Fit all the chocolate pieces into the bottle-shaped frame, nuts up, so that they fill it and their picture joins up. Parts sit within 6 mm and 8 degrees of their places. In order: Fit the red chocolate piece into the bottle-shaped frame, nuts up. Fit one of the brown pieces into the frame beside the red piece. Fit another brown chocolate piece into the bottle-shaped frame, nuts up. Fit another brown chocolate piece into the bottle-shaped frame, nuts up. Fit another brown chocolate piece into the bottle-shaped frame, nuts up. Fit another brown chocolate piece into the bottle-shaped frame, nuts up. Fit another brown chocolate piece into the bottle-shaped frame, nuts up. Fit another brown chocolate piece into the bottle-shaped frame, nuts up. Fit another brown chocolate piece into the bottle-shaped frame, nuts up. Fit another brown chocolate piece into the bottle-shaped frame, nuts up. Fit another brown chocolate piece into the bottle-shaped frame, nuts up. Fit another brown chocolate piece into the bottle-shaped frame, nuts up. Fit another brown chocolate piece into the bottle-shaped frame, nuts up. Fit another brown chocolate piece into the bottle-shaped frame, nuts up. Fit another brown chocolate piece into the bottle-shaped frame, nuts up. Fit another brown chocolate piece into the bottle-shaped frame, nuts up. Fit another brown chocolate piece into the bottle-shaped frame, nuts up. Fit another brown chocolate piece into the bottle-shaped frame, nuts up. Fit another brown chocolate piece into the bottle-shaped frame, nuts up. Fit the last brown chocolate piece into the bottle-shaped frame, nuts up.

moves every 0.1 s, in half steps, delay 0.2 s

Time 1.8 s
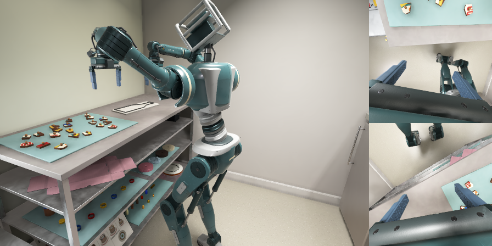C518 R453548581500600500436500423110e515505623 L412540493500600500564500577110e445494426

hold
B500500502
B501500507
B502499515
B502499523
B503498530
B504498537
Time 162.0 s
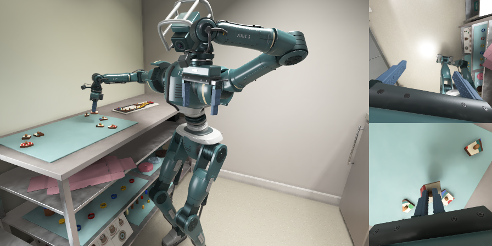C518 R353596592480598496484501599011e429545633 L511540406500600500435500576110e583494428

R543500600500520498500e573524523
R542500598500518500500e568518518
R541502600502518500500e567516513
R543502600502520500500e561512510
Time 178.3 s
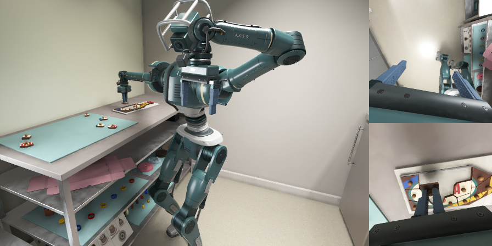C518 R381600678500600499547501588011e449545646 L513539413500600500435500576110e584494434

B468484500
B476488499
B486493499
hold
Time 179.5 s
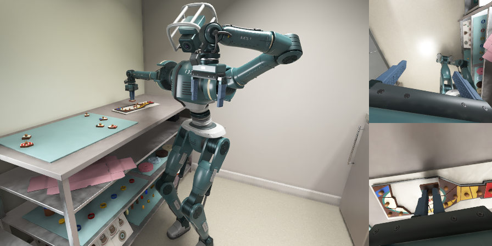C518 R388599694500600500547501588011e456545662 L519540429500600500435500576110e590494451

R499534496
R500528498
R500520500
R500512500
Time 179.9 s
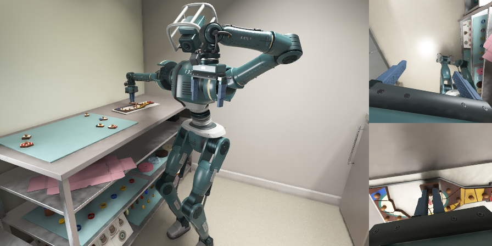C518 R388606694500600500547501588011e456547662 L519540429500600500435500576110e590494451

R498506500
hold
R500500500
hold
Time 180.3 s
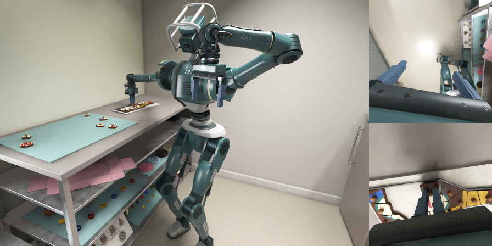C518 R388607694500600499547501588011e456547662 L519540429500600500435500576110e590494451

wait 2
R500504500
R500508500
R500508500
R502508502
R503508507
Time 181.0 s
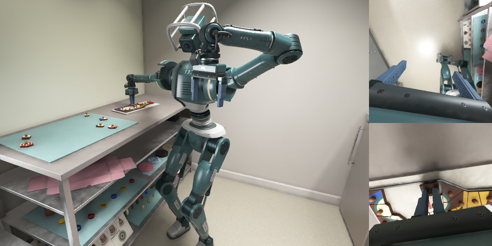C518 R388609694500600499547501588011e456548662 L519540429500600500435500576110e590494451

R505506507
R503504505
R502504502
hold
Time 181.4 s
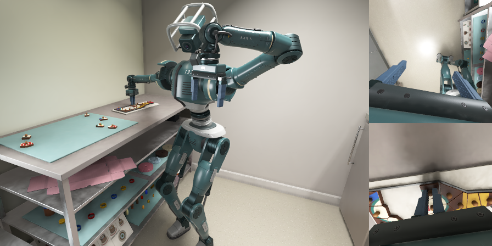C518 R389610695500600499547501588011e456548662 L519540429500600500435500576110e590494451

R500500500
hold
hold
R500500500500500500511
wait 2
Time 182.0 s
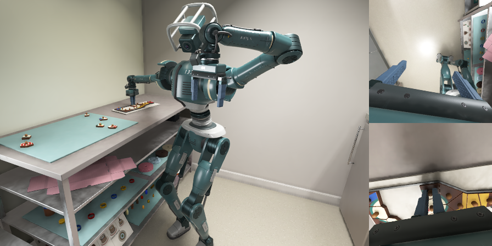C518 R389610695500600499547501588014e456548662 L519540429500600500435500576110e590494451

hold
R500496500
R500486500
R498476498
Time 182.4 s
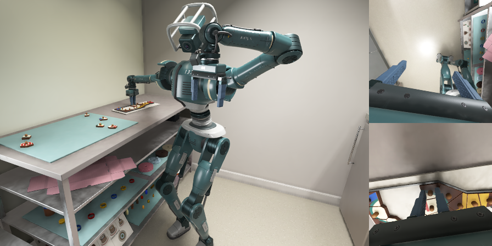C518 R389610695500600499547501588022e456548662 L519540429500600500435500576110e590494451

R495468493500498500500e500492502
R489466484500494500500e500496500
R476472465502484502500
R464482446502476502500
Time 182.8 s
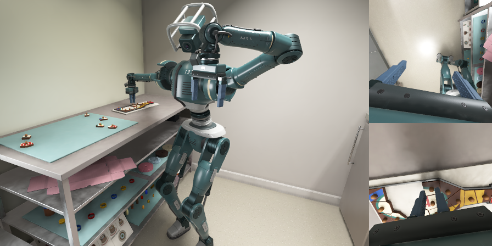C518 R388604693499600499545501589022e456546662 L519540429500600500435500576110e590494451

R451490429501468504500
R445492418501464504500e477502493
R442492413501462506500e469502492
R440494413501462506500e467498489
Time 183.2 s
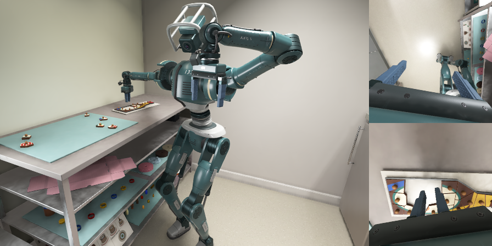C518 R378601679497600501525500597022e453545661 L519540429500600500435500576110e590494451

R442496413499462506500e458496488
R442496413499462506500e456494485
R442496413499462506500e453490482
R442498413499464506500e449486480
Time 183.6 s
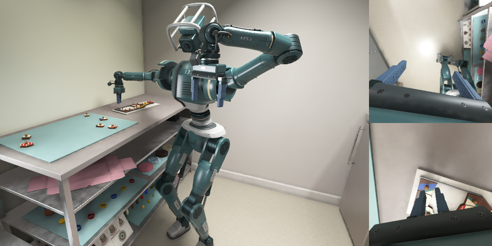C518 R365600661492600499497501600022e445545659 L519540429500600500435500576110e590494451

R442500413499464506500e448488475
R443502415499462506500e446484473
R441502415497462505500e443482466
R443504415497462505500
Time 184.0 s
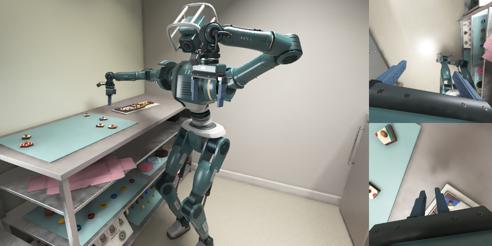C518 R352600642489599496469500595022e433541654 L519540429500600500435500576110e590494451

R440502413496462507500
R444506413497462505500
R442506413495462505500
R443508415495464505500
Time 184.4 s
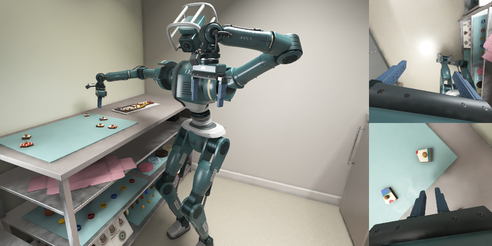C518 R340601624487599491444500583022e420536645 L519540429500600500435500576110e591494451

R450508425497468504500
R459504439497474504500
R474502458497482504500
R484502476498490502500
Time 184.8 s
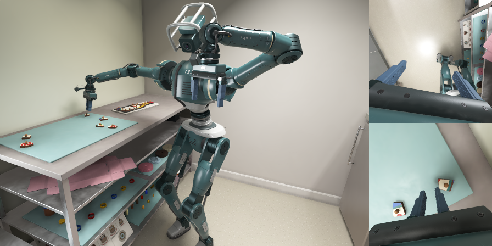C518 R329602608487598485426501567022e408532631 L519540429500600500435500576110e591494451

hold
R498500498
hold
hold
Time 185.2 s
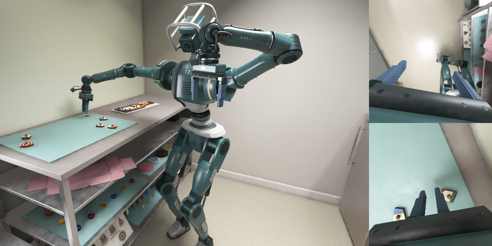C518 R327602605488598483423501564022e406532628 L519540429500600500435500576110e591494451

B501501500
B505503500
B513506500
B523511500
B532516501
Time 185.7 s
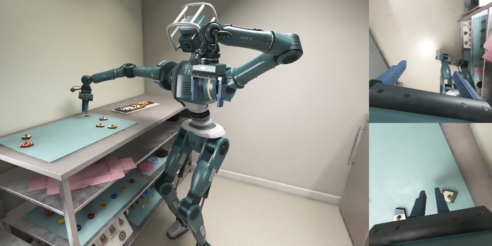C518 R326602603487598483423501564022e405532626 L519539427500600500435500576110e590494448

B539520501
B546523501
B551526501
B556528501
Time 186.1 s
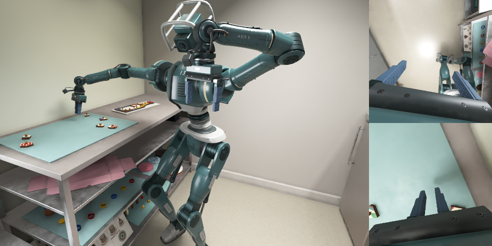C518 R319602586487598483423501564022e398532609 L512539410500600500435500576110e583494432

B559530501
B562531501
B562531501
B561531501
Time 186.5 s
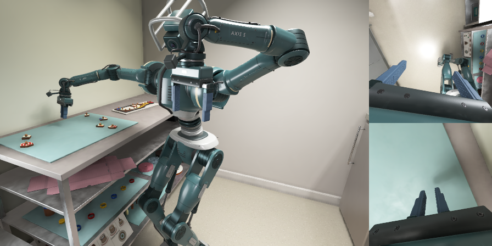C518 R308602559488598483423501563022e387532583 L501540384500600500434500576110e573494406

B559530501
B556528501
B551526501
B545523501
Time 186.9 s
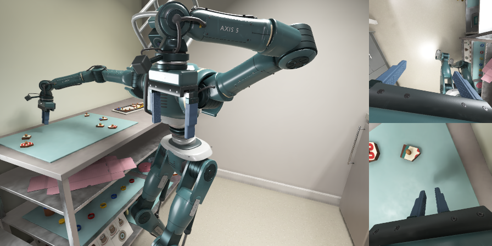C518 R297602532488598483422501563022e376532556 L491540357500600500434500575110e562494380

B539519501
B531515500
B523512500
B514507500
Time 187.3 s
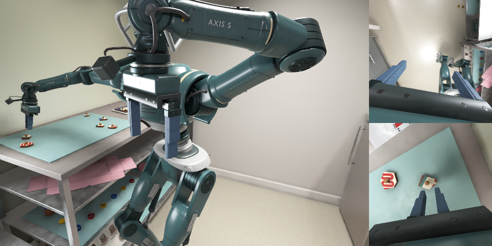C518 R289602514488598484422501563022e368532538 L484540340500600501434500575110e555494362

hold
hold
hold
hold
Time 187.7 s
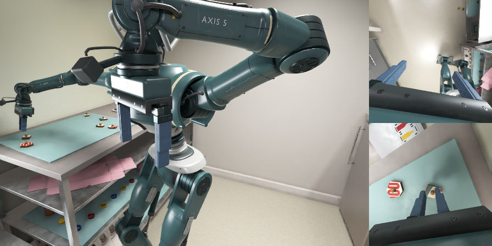C518 R288603510488598483422501563022e367532534 L482540336500600500434500575110e554494358

hold
hold
hold
R503514505
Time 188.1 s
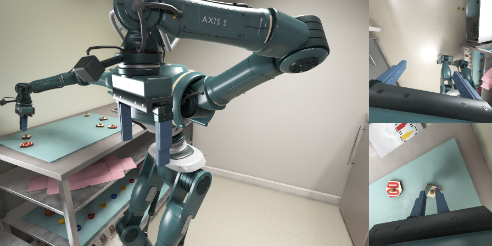C518 R288602510488598483422501563022e367532534 L483540336500600500434500575110e554494359

R504530509
R504538509
R501534504
R500522500
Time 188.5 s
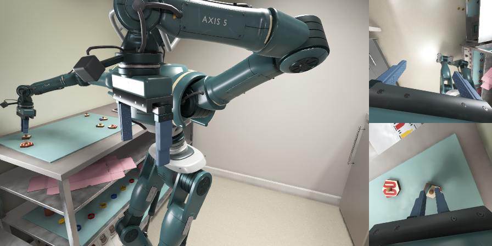C518 R289608512488598483422501563022e367534534 L483540336500600500434500575110e554494359

R500512500
hold
hold
R500500500500500500488
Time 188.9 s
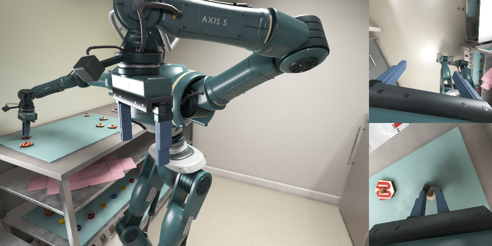C518 R289611512488598483422501563022e366535533 L483540336500600500434500575110e554494359

hold
hold
hold
R500500500500500500497
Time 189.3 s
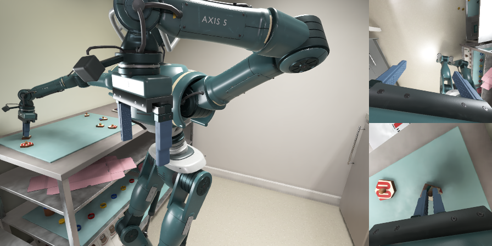C518 R289611512488598483422501563011e366535533 L483540336500600500434500575110e554494359

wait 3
R500482500
R502462500
R504450503500502500500
R506448509500506500500
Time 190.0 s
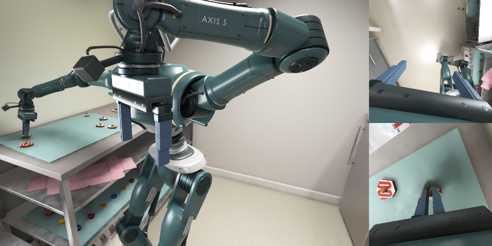C518 R289607512488598483422501563011e367534535 L482540336500600500434500575110e554494359

R511460518500516500500
R518478532500524500500
R526490544500532500500
R531494551500536498500
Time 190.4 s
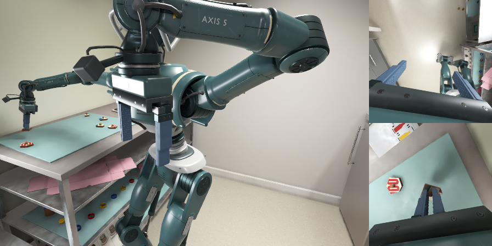C518 R291599516486598485429501571011e372533541 L483540336500600500434500575110e554494359

R535496552500538498500
R533496551500538500500
R532496553500540500500
R532496553500540500500
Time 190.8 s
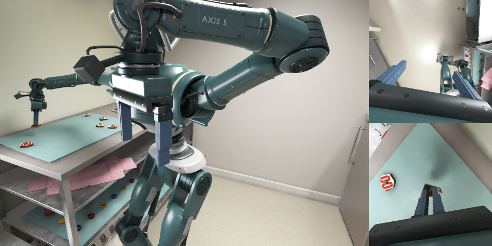C518 R298598526483598489451501587011e381536551 L483540336500600500434500575110e554494359

R533496551500538500500e539522530
R535496552500538498500e541524529
R533498551500538500500
R532498553502538500500
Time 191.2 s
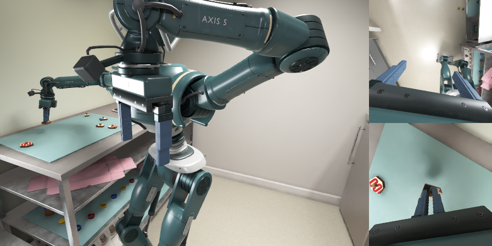C518 R306597537480598495479501598011e390540558 L483540336500600500434500575110e554494358

R532498553502538498500
R532498553500538498500
R533500551500538500500e535514517
R532500553500540500500e536516515
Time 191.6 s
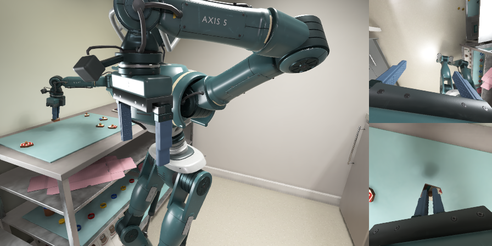C518 R313596549480598501507500600011e398542562 L483540336500600500434500575110e554494359

R533498551500540500500e534514513
R533498551500538500500
R533500551500538500500
R534502554500538500500
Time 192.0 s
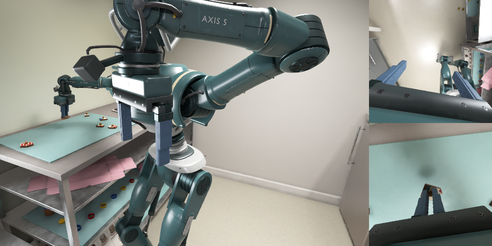C518 R320596560481598507535501594011e405545565 L482540336500600500434500575110e554493358

R532502553500538500500
R533502551502538498500e525508507
R533502551502538498500e521508506
R533502551500538500500e521506506
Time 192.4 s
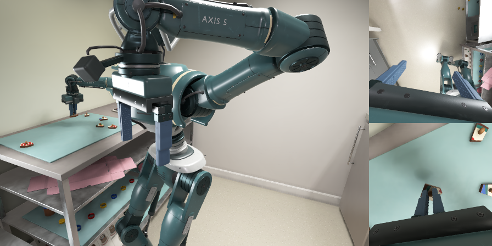C518 R327596571484598512560500580011e411546567 L483540336500600500434500575110e554494358

R532502553500538500500e524506505
R534504554500538500500
R533504551500540500500
R533504551500540500500
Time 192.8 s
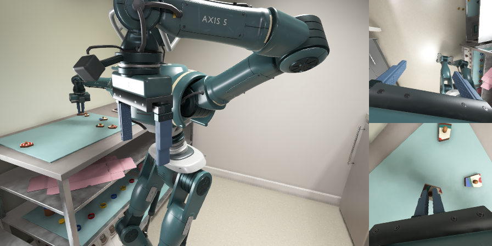C518 R335597582488598516580500559011e416547568 L483540336500600500434500575110e554494359

R532504553500538500500
R534506554500538500500e512506502
R533506551502538500500e508508502
R531504549502538500500e506506501
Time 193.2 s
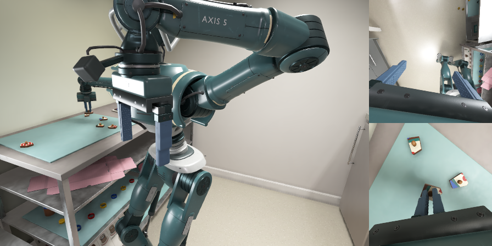C518 R342598593493598518594501534011e419548569 L483540336500600500434500575110e554494359

R528504546500534500500
R525504540500528500500
R517502526500518500500
R509500514500512500500
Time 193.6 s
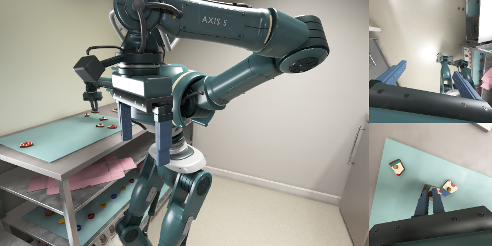C518 R348599603498598520600501509011e421548569 L483540336500600500434500575110e554494359

R505500507
hold
hold
hold
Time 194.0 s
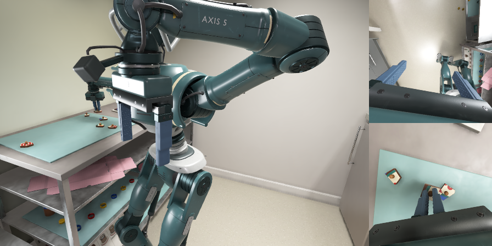C518 R349599605499598520600501504011e421548569 L483540336500600500434500575110e554494359

B497499500
B491496500
B482491500
B472486500
B462481499
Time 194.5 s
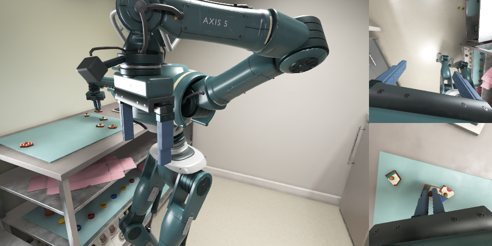C518 R351599608499598520600500504011e423548572 L484540339500600501434500575110e555494362

B455478499
B449475499
B444472500
B440470500
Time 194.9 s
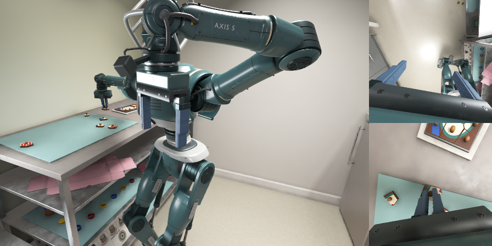C518 R359599628499598520600500504011e431548591 L492540359500600500434500575110e563494381

B439470499
B439471499
B441471499
B444472500
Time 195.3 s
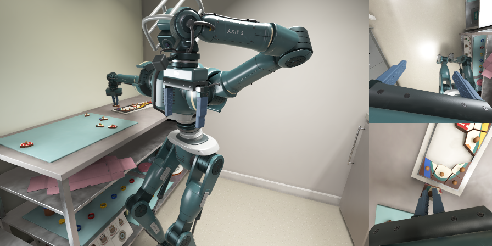C518 R371599655499598520600500504011e442548618 L502540386500600500434500575110e574494408

B449475499
B455478499
B462482500
B471486500
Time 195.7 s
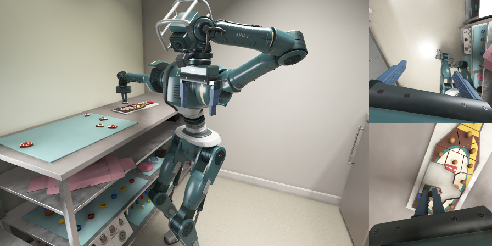C518 R381599679499598520600501503011e452548641 L512539409500600500435500576110e583494430

B480490500
B490495500
hold
hold
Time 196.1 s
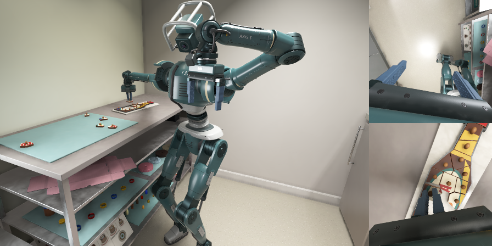C518 R385599688499598520600501503011e456548651 L516539419500600500435500576110e587494440

R497514493 B500500500
R496530491
R497534493
R498528498
